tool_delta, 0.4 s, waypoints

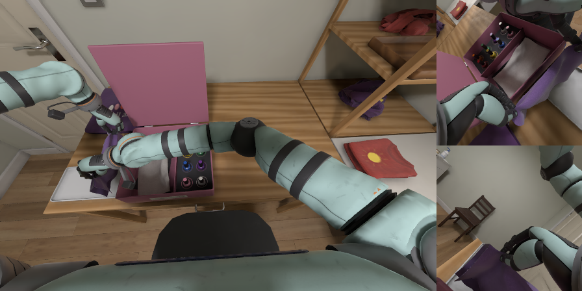R -377 433 158, -50 87 -5, -86 -50 -8, 0, tips 15 36 103, 20 46 105, 4 46 104. L -393 433 324, -50 87 -5, -86 -50 -8, 0, tips 12 -37 102, 15 -48 104, 4 -48 104. Base. Head -3 52. Camera 589, 1 85 52, 100 -1 0

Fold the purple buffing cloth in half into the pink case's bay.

R500500500500500500500t501520490i496486493m500495498 L499500500500500500500t503483492i501514494m500504497 B500500500 E499500
